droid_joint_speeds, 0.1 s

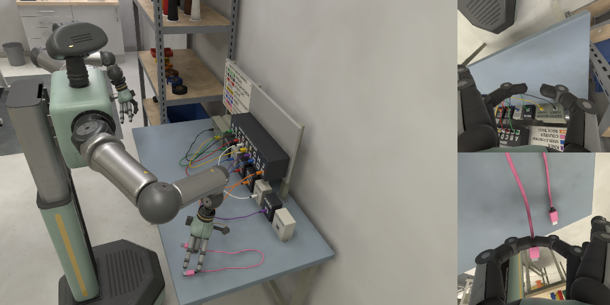R joints 106 74 -126 117 -83 3 -116, 326 -428 73, -27 -5 -96, -38 -91 15, 0, tips 0 -11 129, 23 92 137, 0 7 131, -23 89 139. L joints 88 125 -93 137 -67 10 -18, 266 441 155, 28 -27 -92, 52 85 -9, 18, tips 0 19 129, 23 -101 131, 0 -17 130, -23 -96 135. Torso joints 742. Base. Camera 99 -1102 1020, 36 73 -59, 92 -39 8

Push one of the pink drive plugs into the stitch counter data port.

[0.02, -0.01, 0.16, 0.03, -0.05, 0.25, 0.74, 1.00, 0.000, 0.011, 0.000, 0.000, -0.021, 0.009, 0.000, 0.000, 0.000, 0.000, -0.020, 0.005, 0.00, 0.00, 0.00, 0.00, 0.00, 0.00, 0.00, 0.86, 0.000, 0.000, 0.000, 0.000, 0.000, 0.000, 0.000, 0.000, 0.000, 0.000, 0.000, 0.000, 0.000, 0.000, 0.000, 0.00]
